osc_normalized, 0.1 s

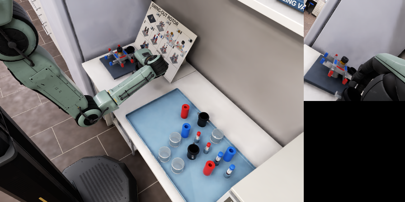R 541 174 139, 9 34 -94, 25 90 35, 41, tips 19 25 148, 31 84 150, 8 85 150, -13 51 67. Base. Camera 91 -565 949, 36 51 -79, 81 -59 -2

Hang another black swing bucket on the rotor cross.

[-0.001, 0.157, 0.029, 0.002, 0.005, 0.012, 0.55, 0.000, 0.000, 0.000, 0.000, 0.000, 0.000, 0.000, 0.000, 0.000, 0.000, 0.000, 0.000, 0.000, 0.000, 0.000]
